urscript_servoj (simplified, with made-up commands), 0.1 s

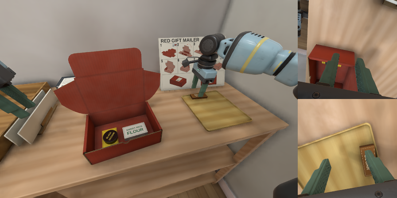R joints 132 47 -96 73 97 -94 -58, 608 -366 938, 0 1 -100, 99 -11 -1, 62. L joints 113 44 -48 96 -84 114 -32, 519 247 1042, 3 -25 -97, 100 8 1, 30. Torso joints 348. Base. Head -14 39. Camera 217 -21 1260, 75 -19 -63, -25 -97 0
right: servoj([2.3004, 0.8148, -1.6750, 1.2659, 1.6922, -1.6387, -1.0082])
right: rq_move(111)
left: servoj([1.9665, 0.7679, -0.8331, 1.6841, -1.4626, 1.9952, -0.5517])
left: rq_move(186)
set_torso([0.348])
set_base([0.000, 0.000, 0.0000])
set_head([-0.2509, 0.6822])

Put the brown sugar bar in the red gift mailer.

right: servoj([2.2719, 0.7532, -1.6902, 0.9876, 1.6819, -1.6254, -1.2002])
left: servoj([1.9680, 0.7674, -0.8326, 1.6826, -1.4619, 1.9964, -0.5519])
